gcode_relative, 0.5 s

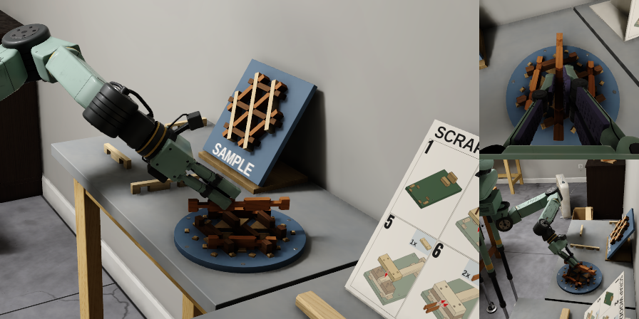R 653 -374 89, 63 -47 -62, -59 -80 0, 11. Base. Camera -141 -1169 609, 67 64 -38, 71 -71 4

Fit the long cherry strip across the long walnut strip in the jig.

G91 G1 X0.0 Y-5.2 Z-8.8 A-0.6 B0.1 C-4.5 S0.0
